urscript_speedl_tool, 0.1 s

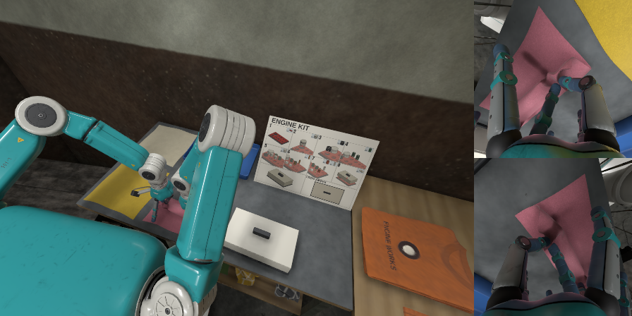R -141 734 412, 0 100 1, -100 0 9, 0, tips 0 -15 122, 75 0 122, 0 -2 123, -78 0 121. L -251 736 452, 1 100 2, -91 0 41, 0, tips 0 21 123, 82 0 119, 0 7 122, -75 0 122. Base. Camera 782, 2 72 69, 100 -3 0

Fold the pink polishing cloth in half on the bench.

speedl(in_tool([0.017, 0.006, 0.015, 0.00, 0.00, 0.00]), a=5) # right
rq_move(255) # right
set_thumb([0.000, 0.000, 0.000]) # right
set_index([0.000, 0.000, 0.000]) # right
set_middle([0.000, 0.000, 0.000]) # right
set_ring([0.000, 0.000, 0.000]) # right
speedl(in_tool([0.017, 0.000, 0.014, 0.00, 0.00, 0.00]), a=5) # left
rq_move(255) # left
set_thumb([0.000, 0.000, 0.000]) # left
set_index([0.000, 0.000, 0.000]) # left
set_middle([0.000, 0.000, 0.000]) # left
set_ring([0.000, 0.000, 0.000]) # left
set_base([0.000, 0.000, 0.00])
